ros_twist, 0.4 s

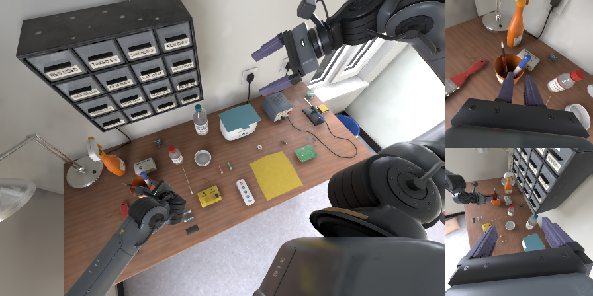R 344 -414 509, 66 42 -63, 69 -68 26, 94. L 525 -21 150, 80 -1 -61, 3 -100 5, 24. Base. Camera 198 -51 808, 28 -37 -89, -80 -60 0

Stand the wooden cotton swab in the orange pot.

right_twist: {linear: {x: 0.000, y: 0.000, z: 0.000}, angular: {x: 0.00, y: 0.00, z: 0.00}}
right_gripper: {position: 0.094}
left_twist: {linear: {x: -0.100, y: -0.123, z: -0.045}, angular: {x: 0.21, y: 0.47, z: -0.42}}
left_gripper: {position: 0.030}
cmd_vel: {linear: {x: 0.000, y: 0.000}, angular: {z: 0.000}}
